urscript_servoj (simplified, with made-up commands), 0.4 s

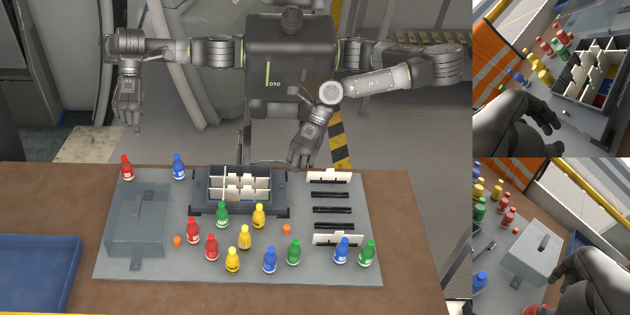R joints 124 90 -78 115 -91 88 -155, 400 -428 214, 6 0 -100, 100 0 6, 20, tips 15 23 125, 15 71 125, 6 44 75, -10 40 66, -22 39 60. L joints 128 33 -107 124 74 -56 68, 431 14 106, 4 -3 -100, -84 54 -5, 14, tips 16 -32 125, 24 -62 126, 6 -61 125, -10 -40 66, -22 -39 59. Torso joints 204. Base. Camera 1337 -132 1087, -69 -2 -73, -3 100 0
right: servoj([2.1627, 1.5785, -1.3617, 2.0126, -1.5823, 1.5380, -2.7076])
right: rq_move(202)
right: set_thumb([0.015, 0.023, 0.125])
right: set_index([0.015, 0.071, 0.125])
right: set_middle([0.006, 0.044, 0.075])
right: set_ring([-0.010, 0.040, 0.066])
right: set_little([-0.022, 0.039, 0.060])
left: servoj([2.2420, 0.5675, -1.8716, 2.1641, 1.2920, -0.9728, 1.1897])
left: rq_move(217)
left: set_thumb([0.016, -0.032, 0.125])
left: set_index([0.024, -0.062, 0.126])
left: set_middle([0.006, -0.061, 0.125])
left: set_ring([-0.010, -0.040, 0.066])
left: set_little([-0.022, -0.039, 0.059])
set_torso([0.204])
set_base([0.000, 0.000, 0.0000])

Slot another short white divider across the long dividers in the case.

right: servoj([2.1621, 1.5793, -1.3621, 2.0126, -1.5827, 1.5376, -2.7082])
right: rq_move(203)
right: set_thumb([0.015, 0.022, 0.125])
right: set_index([0.015, 0.072, 0.125])
right: set_little([-0.021, 0.039, 0.060])
left: servoj([2.3060, 0.6631, -1.9169, 2.3016, 1.2301, -1.1601, 1.4987])
left: rq_move(216)
left: set_index([0.023, -0.062, 0.126])
left: set_middle([0.006, -0.061, 0.126])
left: set_ring([-0.010, -0.041, 0.066])
left: set_little([-0.021, -0.039, 0.059])
